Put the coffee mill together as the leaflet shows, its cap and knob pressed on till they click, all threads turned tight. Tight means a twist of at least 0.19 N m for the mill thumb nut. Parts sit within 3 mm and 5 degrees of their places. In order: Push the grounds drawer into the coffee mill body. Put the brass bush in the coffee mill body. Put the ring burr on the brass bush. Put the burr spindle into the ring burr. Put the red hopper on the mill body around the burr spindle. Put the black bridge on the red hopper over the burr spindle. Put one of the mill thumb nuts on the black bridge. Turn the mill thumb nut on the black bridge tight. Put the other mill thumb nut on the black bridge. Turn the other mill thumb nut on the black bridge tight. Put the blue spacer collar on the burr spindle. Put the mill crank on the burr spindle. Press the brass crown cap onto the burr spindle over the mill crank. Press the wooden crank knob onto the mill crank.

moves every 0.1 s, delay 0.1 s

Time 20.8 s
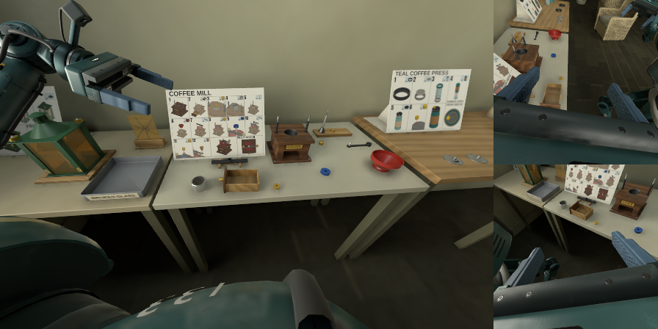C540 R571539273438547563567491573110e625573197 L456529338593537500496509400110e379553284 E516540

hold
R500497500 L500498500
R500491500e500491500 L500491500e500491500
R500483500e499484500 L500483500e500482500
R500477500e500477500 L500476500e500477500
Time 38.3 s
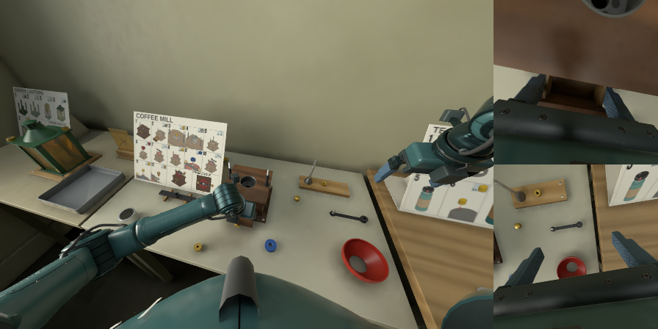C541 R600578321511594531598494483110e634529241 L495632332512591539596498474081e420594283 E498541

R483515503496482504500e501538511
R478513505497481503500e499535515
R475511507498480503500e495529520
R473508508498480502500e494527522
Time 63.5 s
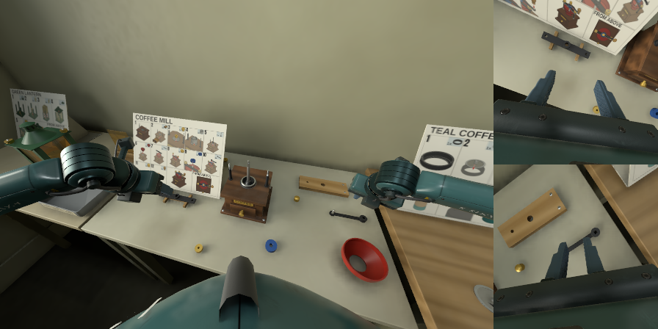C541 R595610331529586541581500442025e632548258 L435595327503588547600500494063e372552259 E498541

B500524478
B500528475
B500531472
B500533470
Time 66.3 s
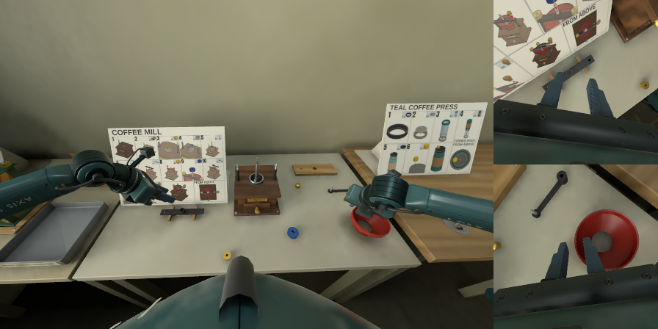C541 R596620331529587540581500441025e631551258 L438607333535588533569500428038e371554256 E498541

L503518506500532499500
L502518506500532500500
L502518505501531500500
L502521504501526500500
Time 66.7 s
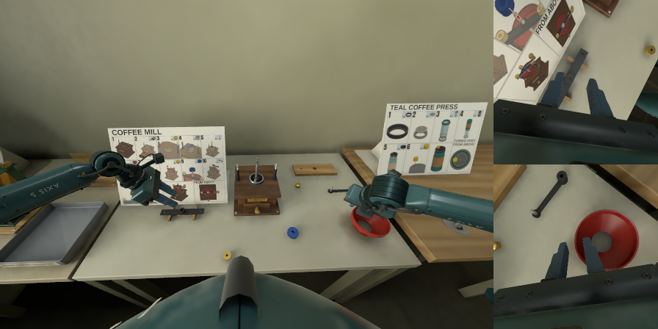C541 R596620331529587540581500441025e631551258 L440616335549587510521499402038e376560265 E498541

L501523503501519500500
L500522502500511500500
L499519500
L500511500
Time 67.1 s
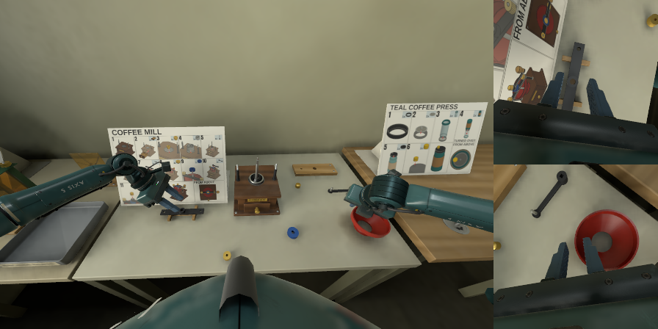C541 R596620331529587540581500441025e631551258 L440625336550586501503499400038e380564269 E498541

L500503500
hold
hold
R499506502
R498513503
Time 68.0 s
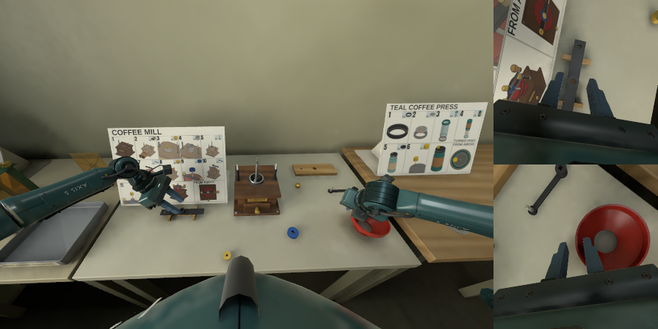C541 R595627332529587540581500441025e630554261 L440627336550587501503500400038e380565270 E498541

R499506500
hold
hold
R501500500500500500475
hold
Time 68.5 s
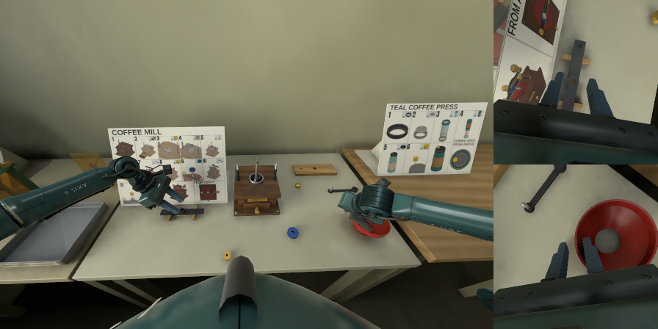C541 R595629332529587540581500441025e630554261 L440627336550587501503500400038e380565270 E498541

hold
hold
hold
hold
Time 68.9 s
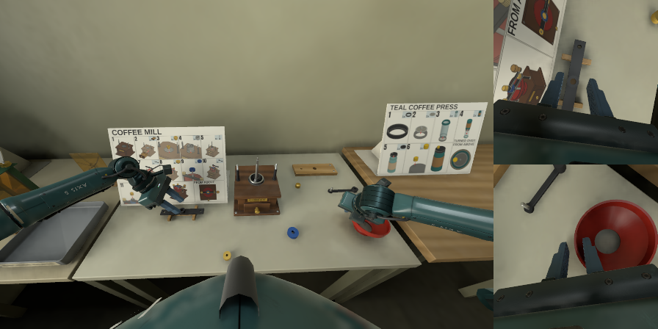C541 R595629332529587540581500441015e630554261 L440627336550587501503500400038e380565269 E498541

hold
R499500500
R499498500
R499490500
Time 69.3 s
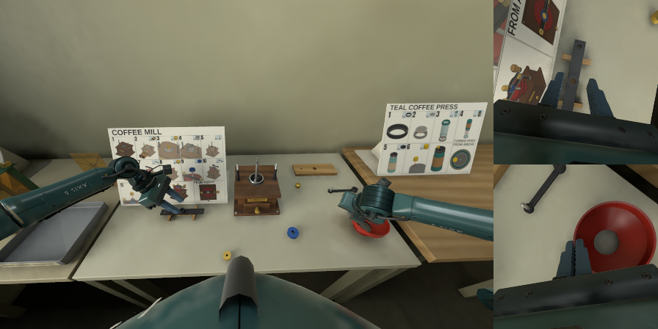C541 R595629332530587540581500441003e630554261 L440627336550587501503500400038e380565270 E498541

R498480501500499500500
R490472502500496499500
R480469505500492499500
R469467507500489500500
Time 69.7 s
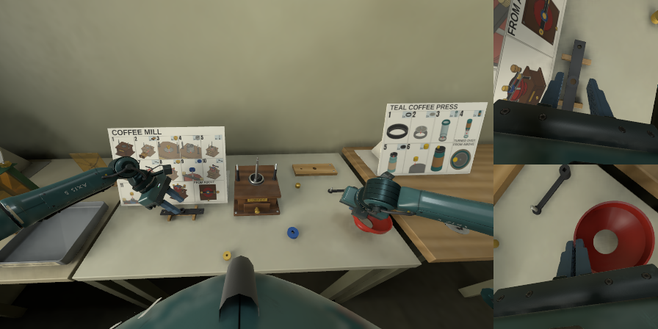C541 R592619332528587542583500445003e630552261 L440627336550587501503500400038e380565270 E498541

R462467508500486500500e494495517
R460467509500485500500e492494521
R459468509500484500500 Le499497501
R460468508500484500500
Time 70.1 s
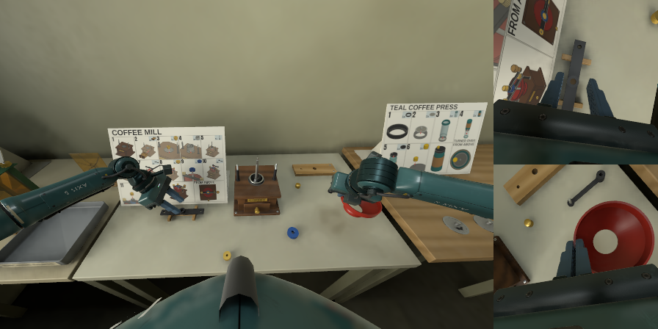C541 R575605336518587547593500464003e627550270 L440627336550587501503500400038e380564270 E498541

R460467508500485500500
R459467508500485499500
R459467509500485499500
R460467509500485500500
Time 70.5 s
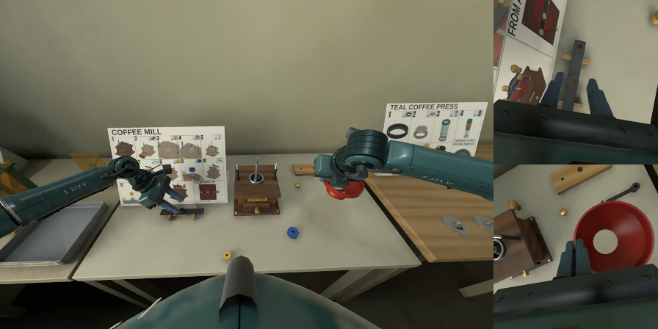C541 R557590339507587549599500487003e619547282 L440626336550587501503500400038e380564270 E498541

R460467508500485500500
R459467508501484500500e477484525
R457469508501484500500
R456473508500484500500
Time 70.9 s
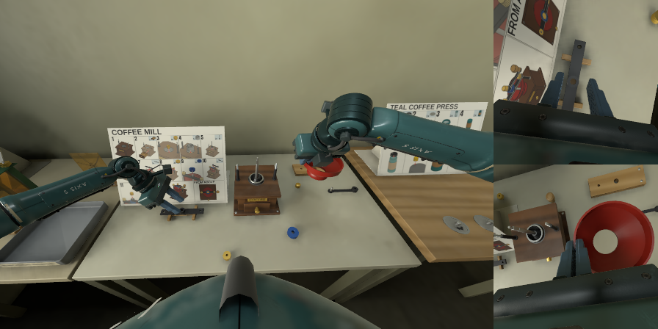C541 R541577343496587550600500508003e612543290 L440626336550587501503500400038e380564270 E498541

R454478509500484500500
R451484509500484500500
R449491509500485500500
R448496509501485500500
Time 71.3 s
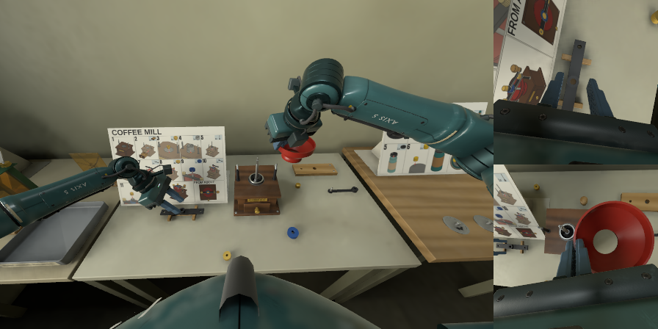C541 R520568347484587547595500532003e599539301 L440627336550587501503500400038e380564270 E498541

R451502508501485500500
R467517506501490500500
R483532503501495500500 L500500500
R495539501500498501500
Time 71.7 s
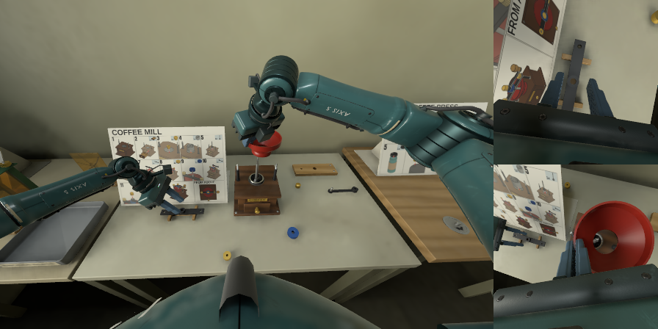C541 R500572350475587543586500551003e584542308 L440627336550587501503500400038e380564270 E498541

R499539500
R500532500e503513498
R501522500
R501511500
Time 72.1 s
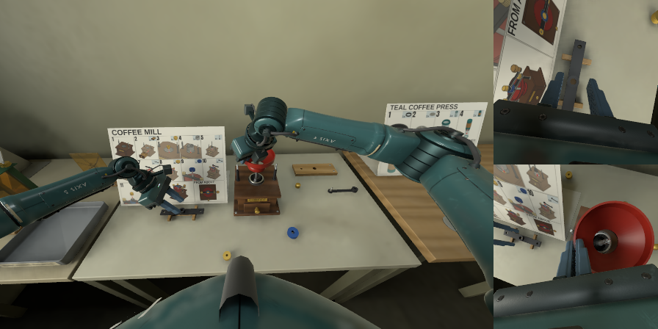C541 R498586350473587542585501552003e585548307 L440627336550587501503500400038e380564270 E498541

hold
hold
hold
R499502500501500497500 L499508501
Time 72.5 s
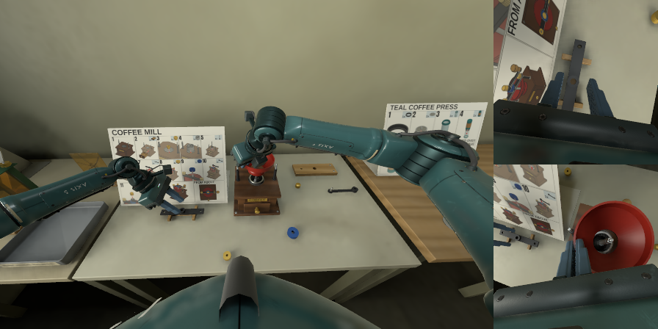C541 R499589350474587542585500552003e585549307 L440627336550587501503500400038e380564270 E498541

R498505500501499495500 L498515501500499500500
R498511500 L498519501
R499516500 L500519500
R500518500 L501516500
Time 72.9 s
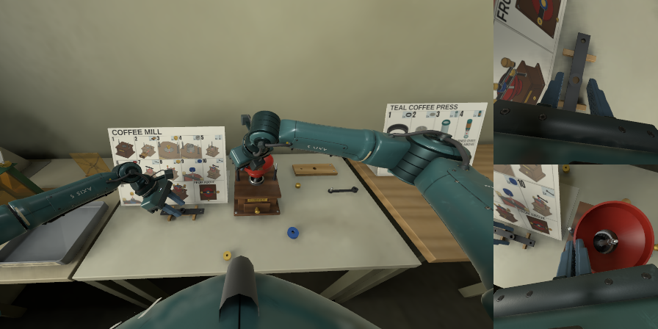C541 R498593351477587543585496553003e583549308 L440633337550587502504500400038e381566270 E498541

R500515500 L500511500501500500462
R500512499 L499506500
R500509500 L500502500500500500500
R500508500 L500500500
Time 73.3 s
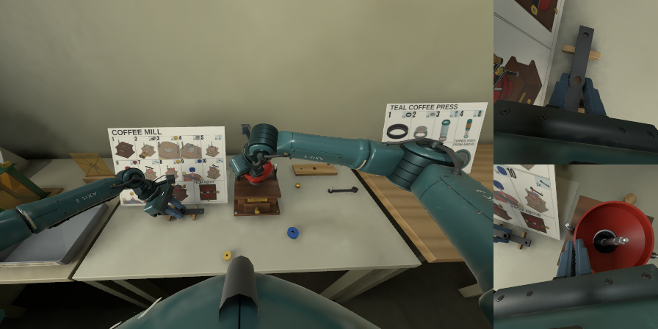C541 R498600350477587543585496553003e583553307 L439638337550587502504500400022e382568270 E498541

R500508500
R500505500
hold
hold
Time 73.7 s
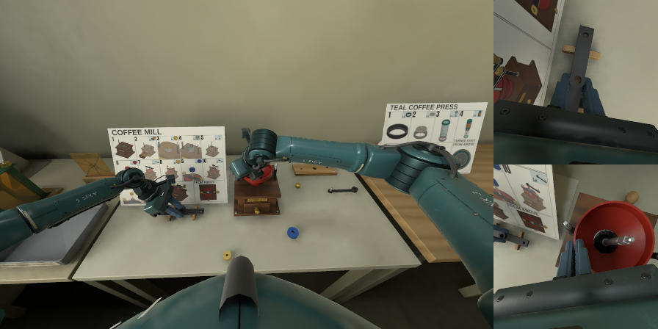C541 R498602351477587543585496553003e583555307 L439638337550587502504500400022e382569270 E498541

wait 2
R500500500500500500513 L500489500
L500477500
L500464501
R500499500 L500454501
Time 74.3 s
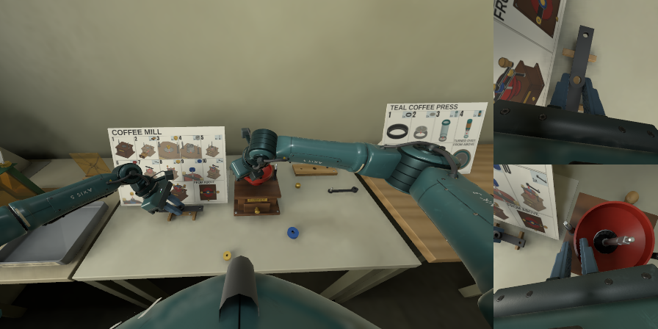C541 R498602351477587543585496553016e583555307 L439631337550587502504500400022e381567270 E498541

R500490499 L500450500
R500480498500499500525 L500449500
R498479492498492499500 L500448500
R495484484497483498500 L500448501
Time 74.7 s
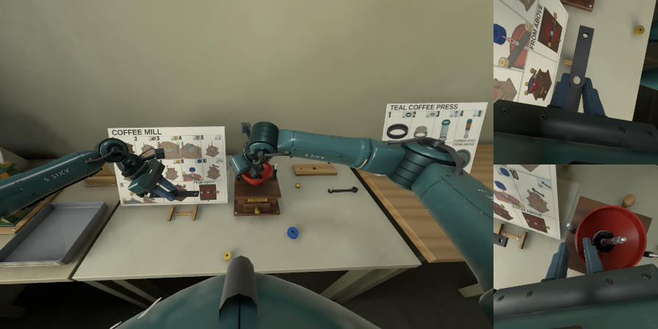C541 R497596349475588541582497557034e583551308 L439606337550587502504500400022e378557269 E498541

R492492476496475496500 L500448501
R491499471495470495500 L500449500
R491504469495468494500 L500449500
R492508470496467494500 L500449501e502480508
